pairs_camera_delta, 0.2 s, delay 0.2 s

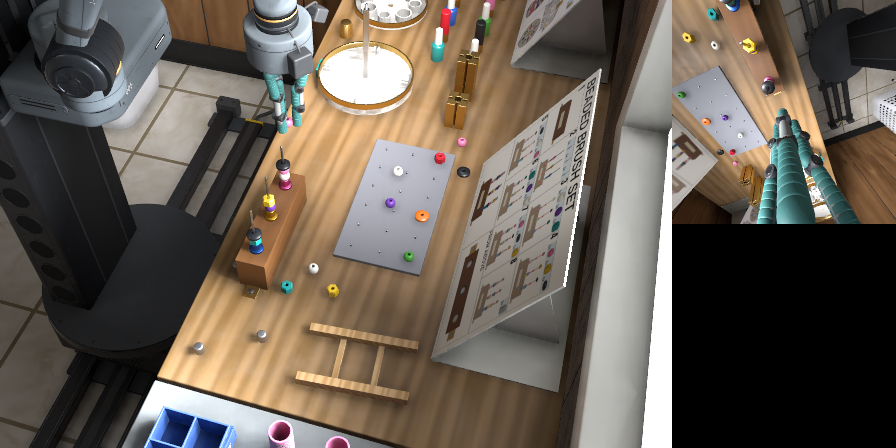R -80 -171 1352, 3 62 79, -100 6 -1, 16. Base. Camera 1122, -2 -62 -78

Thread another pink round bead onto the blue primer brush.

position x=-23 y=+41 z=-85 rotation rx=-0.2 ry=-0.2 rz=+0.2 grip=-3
